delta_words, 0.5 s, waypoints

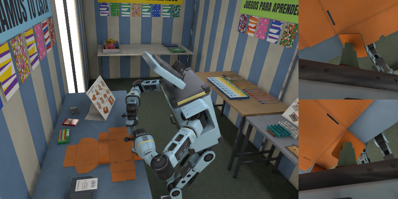R -92 993 1331, 6 97 -25, 40 21 89, 0. L -39 993 1108, -4 97 25, 40 -21 89, 0. Base. Camera 1041, 2 46 89, 100 -4 0

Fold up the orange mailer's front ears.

R right 4 down 15 near 19 tipnear 3 ccw 1 L left 4 down 16 away 20 tipaway 3 ccw 1
